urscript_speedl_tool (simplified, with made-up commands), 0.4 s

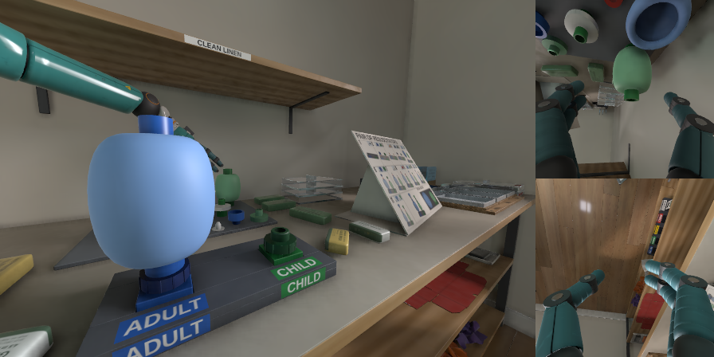R 413 57 147, 0 100 0, -67 0 75, 56, tips 0 -37 146, 12 36 147, -12 36 147. L -200 21 605, 56 70 45, -63 0 78, 111, tips 0 65 146, 12 -63 147, -12 -64 147. Base. Camera 184, 0 11 99, 100 0 0

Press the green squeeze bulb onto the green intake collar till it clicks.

right: speedl(in_tool([0.000, 0.000, 0.000, 0.00, 0.00, 0.00]), a=5)
right: rq_move(141)
right: set_thumb([0.000, 0.000, 0.000])
right: set_index([0.000, 0.000, 0.000])
right: set_middle([0.000, 0.000, 0.000])
left: speedl(in_tool([-0.012, 0.031, 0.024, -0.11, 0.03, -0.09]), a=5)
left: rq_move(29)
left: set_thumb([0.000, 0.000, 0.000])
left: set_index([0.000, 0.000, 0.000])
left: set_middle([0.000, 0.000, 0.000])
set_base([0.000, 0.000, 0.000])
